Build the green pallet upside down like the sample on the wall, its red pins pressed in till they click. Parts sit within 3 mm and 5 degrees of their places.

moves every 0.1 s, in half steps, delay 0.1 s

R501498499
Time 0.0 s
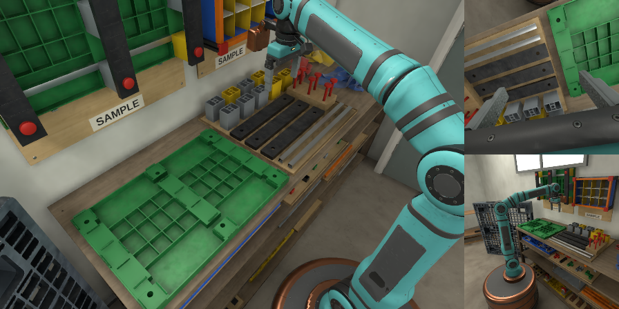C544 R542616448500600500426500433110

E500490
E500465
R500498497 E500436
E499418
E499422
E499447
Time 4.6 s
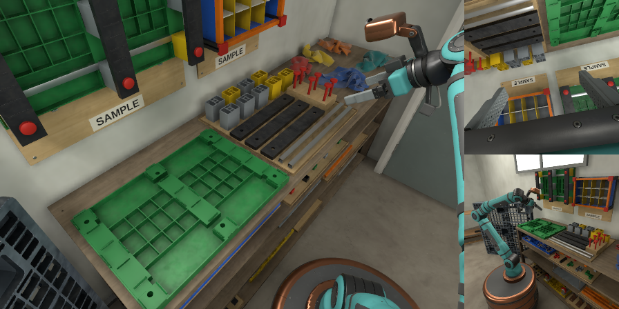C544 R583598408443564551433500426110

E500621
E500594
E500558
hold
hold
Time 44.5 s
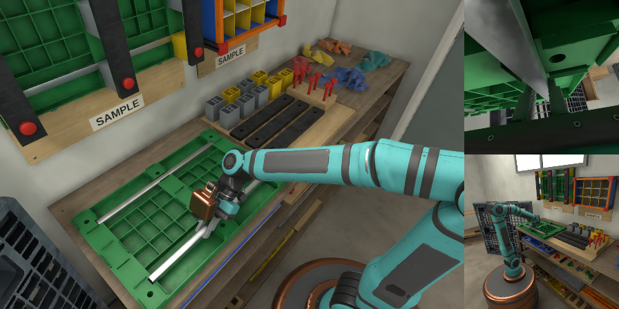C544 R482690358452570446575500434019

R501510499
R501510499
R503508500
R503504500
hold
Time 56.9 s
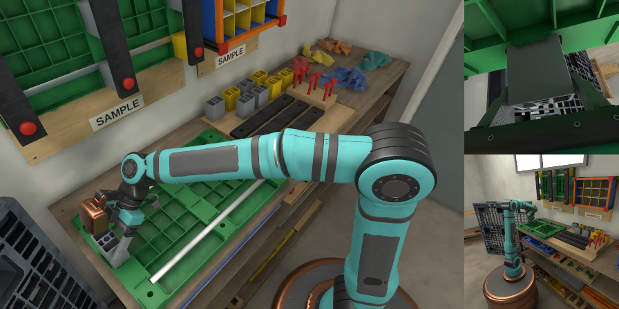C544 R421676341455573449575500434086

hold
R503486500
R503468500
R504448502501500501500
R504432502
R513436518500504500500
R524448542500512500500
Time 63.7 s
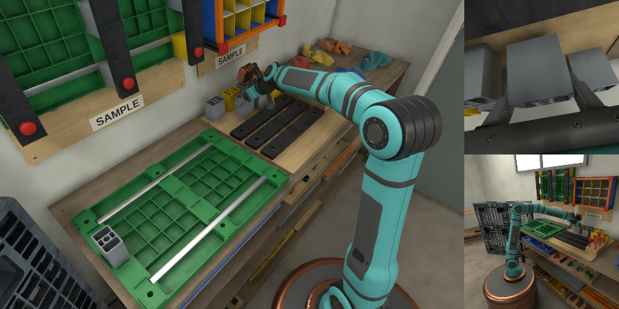C544 R515675514448573544435500424076

R412464394500454500500
R396472373501444502500
R389478364501440502500
R387482363500438500500
R388484360498436501500
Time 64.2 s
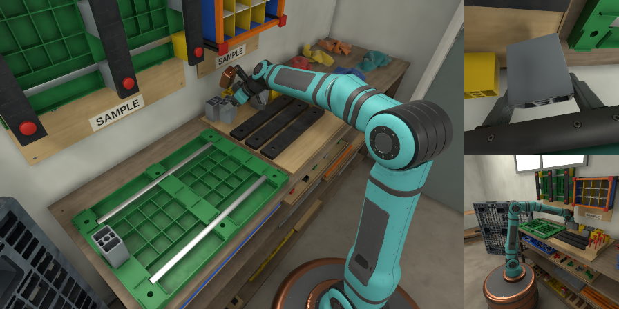C544 R495669490436573524466501406076

R389486359498436501500
R391488360498436502500
R391490359500438502500
R391492360500438502500
R392494360498438500500
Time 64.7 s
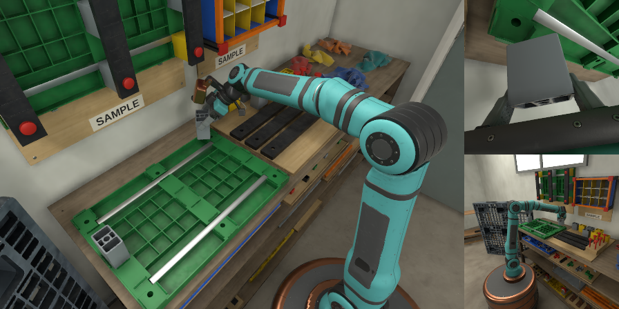C544 R471667460433573493512501401076

R393496361498436500500
R394502361498436499500
R396510364497436501500
R405516375499440502500
R416524391499446502500
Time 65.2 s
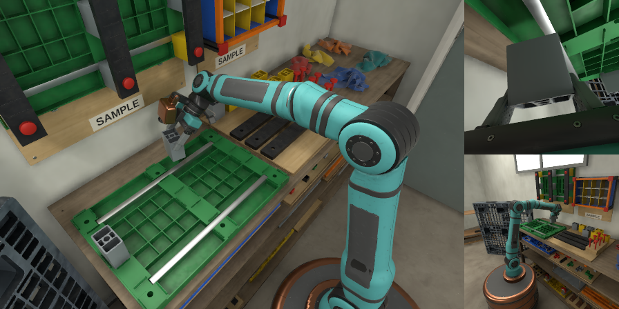C544 R448668431444574463555500417076

R434522417499458502500
R455520442497470500500
R477510469
R492504486
hold
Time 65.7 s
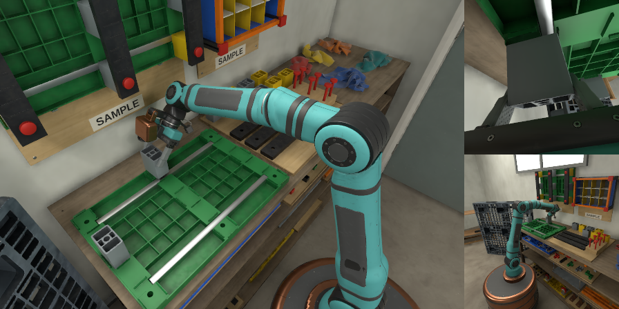C544 R436672417455573449575500433076

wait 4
R503496500
R504496502
hold
hold
hold
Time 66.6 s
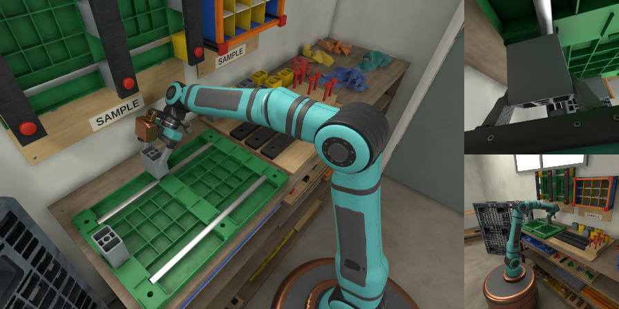C544 R436672417455573449575500433076

hold
R503500500
R501504501500502500500
R501508501
R501510501
R503512500
R503512500
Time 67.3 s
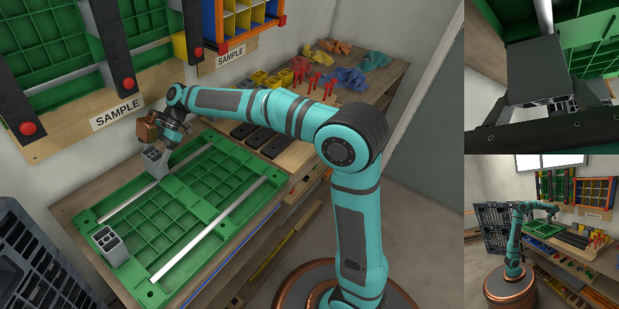C544 R436674417454573449574500433076

R501510499
hold
hold
R503498500
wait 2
R501500499500500500510
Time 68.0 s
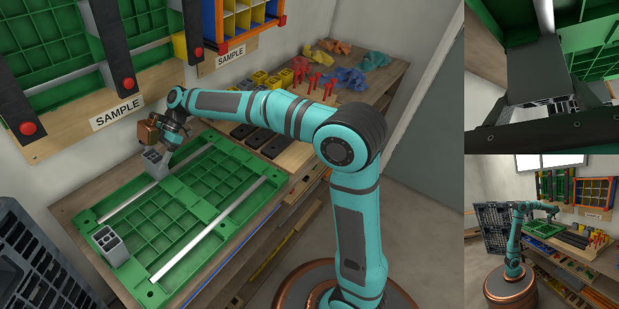C544 R436676417454573449574500433076

hold
R501498499
hold
R503486500
R503470500
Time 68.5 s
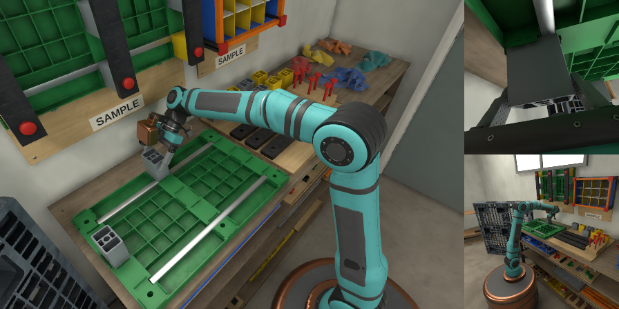C544 R436676417454573449574500433086

R503450500501500501500
R503432500
R515432508501504501500
R536448522500512500500
R562470546500524500500
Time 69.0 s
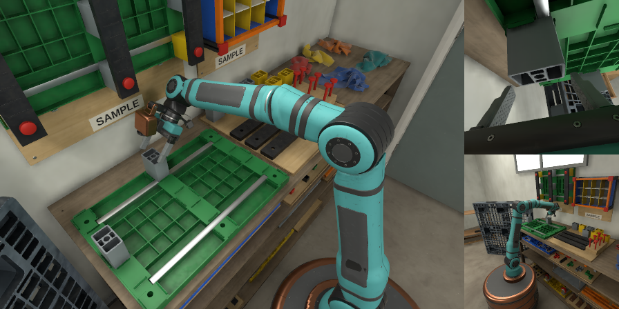C544 R437665418453573450573501432086

R585488571500534500500
R600496595500542500500
R607502611500546500500
R606502621500548500500
R606504627501548498500
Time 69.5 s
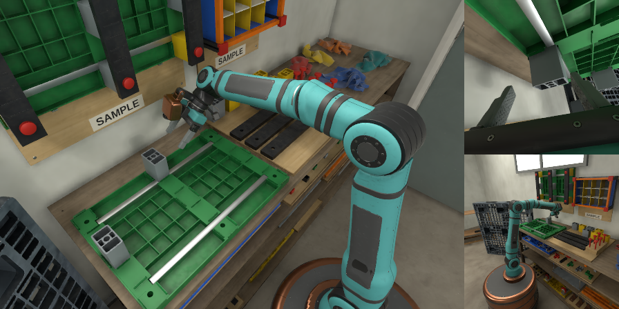C544 R456663436441573465552500414086

R607504628501550498500
R607506629503550499500
R607508630502550501500
R608506630502550499500
R607504631502550498500
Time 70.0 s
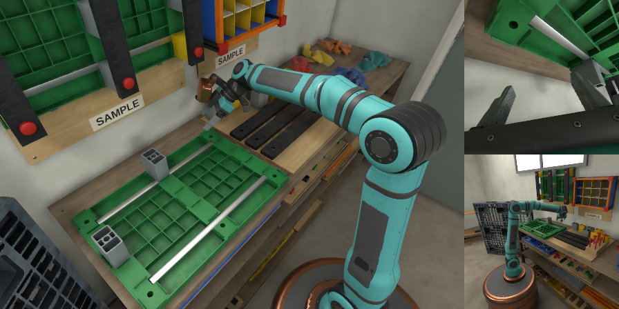C544 R479665464432573488517500402086

R607504632502550498500
R606504633502550500500
R607502633502550500500
R606502633502550500500
R606502633502550498500
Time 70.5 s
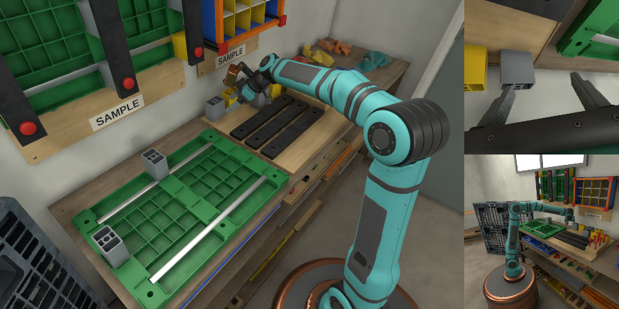C544 R502666493433573513481500402086

R604502636500550498500
R604500637502550499500
R598500631502548499500
R587498620502544499500
R569498599502538499500
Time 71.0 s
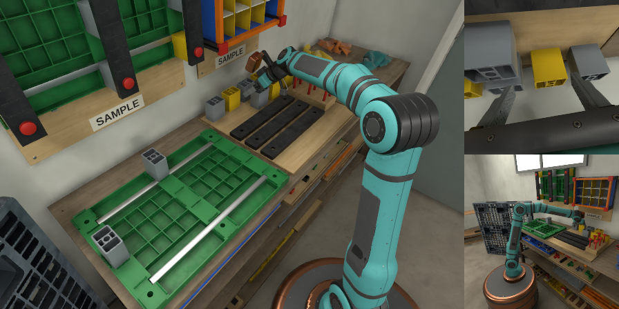C544 R525667522442573536447500415086

R551498576502528499500
R529498548502518499500
hold
R504496507
hold
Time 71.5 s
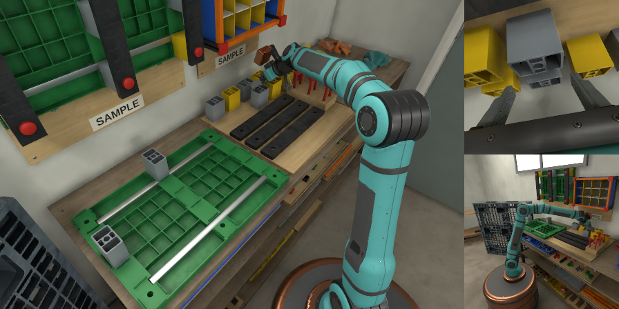C544 R533667535449573545434500425086

hold
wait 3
R498496494
hold
hold
hold
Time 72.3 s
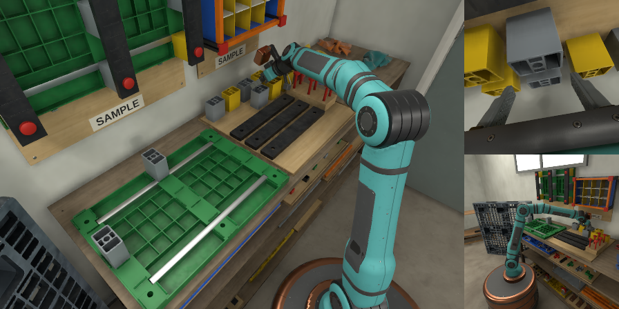C544 R533667535449573545434500425086

hold
R500510497500502500500
R500526497
R500548497500502500500
R500560497
R500558497
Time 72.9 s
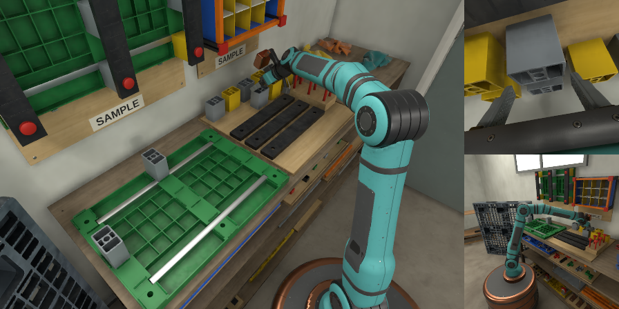C544 R533672535450573546433500426086

R500546497
R500526497
hold
hold
hold
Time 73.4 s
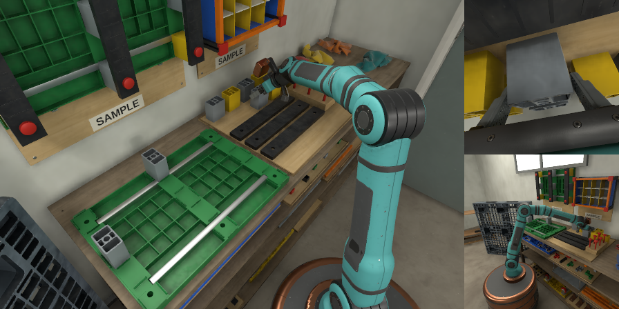C544 R533680535450573546433500426086

R500498497500500500483
hold
hold
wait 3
R500482497
R497466494500498500500
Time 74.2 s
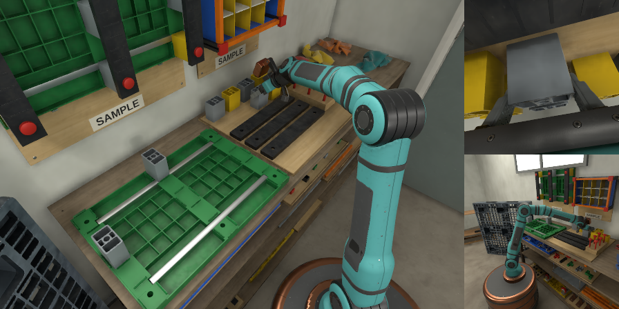C544 R533680535450573546433500426076

R490452477500494500500
R477450453500486500500
R461456420500476500500
R445464392500466500500
R435474368500460500500
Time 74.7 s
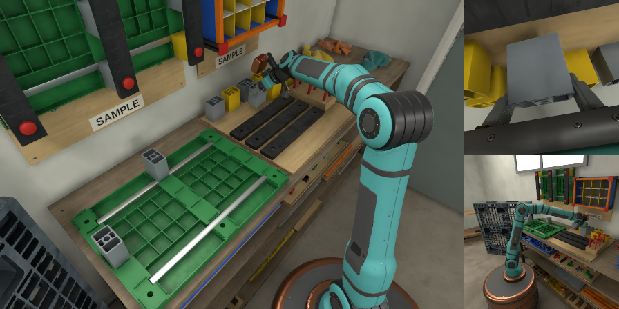C544 R529672526446573541440500420076

R429480357500456500500
R427484350498454501500
R427486349498452501500
R428488348498452501500
R430490349500452500500
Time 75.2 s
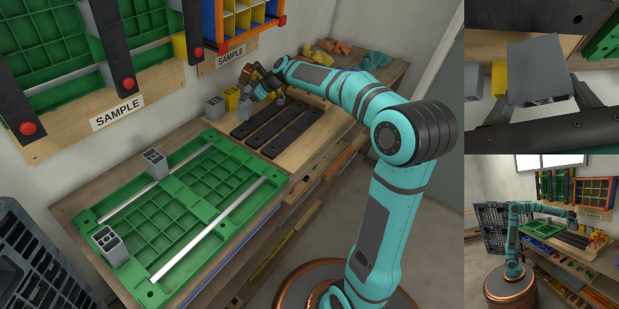C544 R513669496436574521469500405076

R430490347500452500500
R430490349498452502500
R431492348498452502500
R432492348498452502500
R433494348498452500500
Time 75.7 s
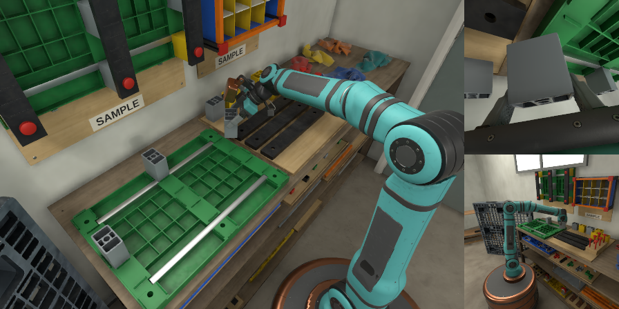C544 R498667463432573498504500400076

R431492348498452500500
R433494349500452500500
R433494348500452500500
R434496349499452502500
R434500350497452501500
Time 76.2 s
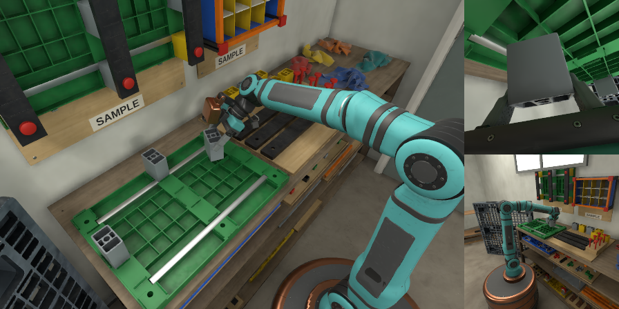C544 R483666431437574474538501408076

R436506350497452501500
R438510355498454499500
R443516366500458500500
R452520384500464500500
R464520412499472502500
